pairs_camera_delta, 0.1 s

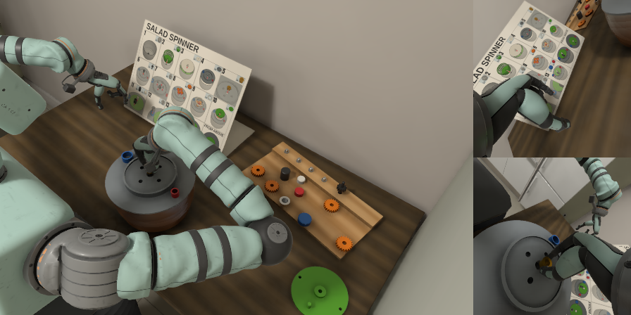R -213 21 953, -3 67 74, -77 -48 41, 9, tips 12 23 104, 13 54 106, 5 37 60. L -363 -159 1152, -3 68 73, -93 24 -27, 39, tips 13 -4 105, 13 -74 105, 5 -37 62. Base. Camera 878, 3 -68 -74

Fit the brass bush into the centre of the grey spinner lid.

R: position x=+1 y=+5 z=-2 rotation rx=-0.2 ry=+0.0 rz=+0.0 grip=-9 thumb thumb_x=+0 thumb_y=+4 thumb_z=-1 index index_x=+0 index_y=-4 index_z=-1 middle middle_x=+0 middle_y=+0 middle_z=+0 | L: position x=+0 y=+0 z=+0 grip=-1 thumb thumb_x=+0 thumb_y=+0 thumb_z=+0 index index_x=+0 index_y=+0 index_z=+0 middle middle_x=+0 middle_y=+0 middle_z=+0 | base forward=+0 left=+0 turn_left=+0.0
